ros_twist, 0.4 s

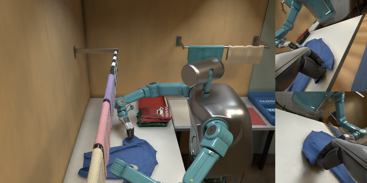R 515 -117 38, -3 5 -100, -45 89 5, 0, tips 15 41 123, 20 55 124, 4 53 124. L 486 230 14, -1 -3 -100, 37 93 -4, 0, tips 15 -41 122, 21 -55 124, 4 -55 123. Base. Camera 453 1142 986, 1 -89 -45, -100 -1 0

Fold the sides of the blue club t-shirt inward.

right_twist: {linear: {x: -0.012, y: 0.012, z: 0.057}, angular: {x: -0.01, y: 0.00, z: -0.13}}
right_gripper: {position: 0.000}
right_thumb: {thumb_x: 0.000, thumb_y: 0.000, thumb_z: 0.000}
right_index: {index_x: 0.000, index_y: 0.000, index_z: 0.000}
right_middle: {middle_x: 0.000, middle_y: 0.000, middle_z: 0.000}
left_twist: {linear: {x: 0.000, y: 0.000, z: 0.000}, angular: {x: 0.00, y: 0.00, z: 0.00}}
left_gripper: {position: 0.000}
left_thumb: {thumb_x: 0.000, thumb_y: 0.000, thumb_z: 0.000}
left_index: {index_x: 0.000, index_y: 0.000, index_z: 0.000}
left_middle: {middle_x: 0.000, middle_y: 0.000, middle_z: 0.000}
cmd_vel: {linear: {x: 0.000, y: 0.000}, angular: {z: 0.000}}
